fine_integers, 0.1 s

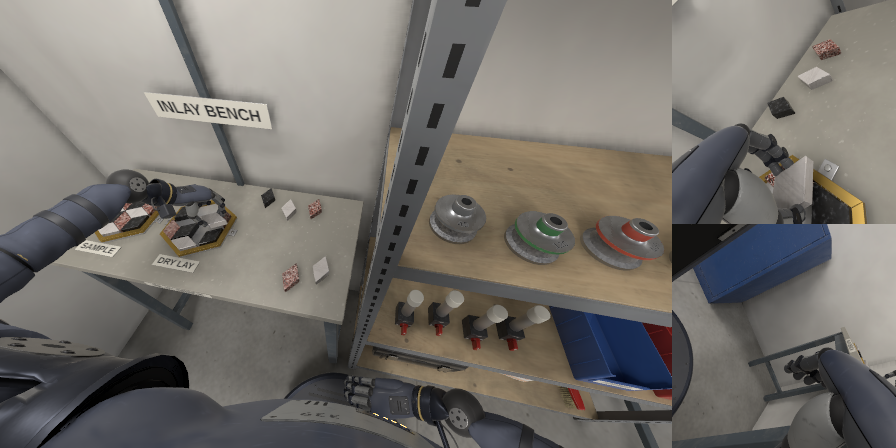R 189 -60 708, 34 34 -88, -38 90 20, 96, tips 15 -12 123, 21 106 124, 4 106 125, -13 107 122, -28 104 102. L 505 468 885, 2 -1 -100, -88 47 -2, 37, tips 15 -20 124, 23 -72 126, 6 -72 125, -10 -43 56, -22 -42 51. Base. Camera 124 15 1440, 61 12 -79, 20 -98 0
18886,-6026,70770,-4720,26656,3975,9600,1496,-1205,12306,2109,10567,12423,397,10635,12532,-1252,10671,12162,-2812,10438,10221,50453,46848,88537,-16045,26885,-306,3737,1488,-1998,12419,2341,-7235,12568,642,-7236,12545,-1015,-4252,5562,-2182,-4170,5059,0,0,0

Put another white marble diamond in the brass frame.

18886,-6044,70763,-4719,26656,3974,9600,1492,-1200,12307,2112,10562,12425,393,10631,12533,-1256,10666,12164,-2814,10435,10224,50333,48990,88020,-15796,27003,-180,2266,1599,-3634,12133,2246,-6366,12438,620,-6456,12336,-1055,-4201,5609,-2140,-4169,5059,1,6,-1
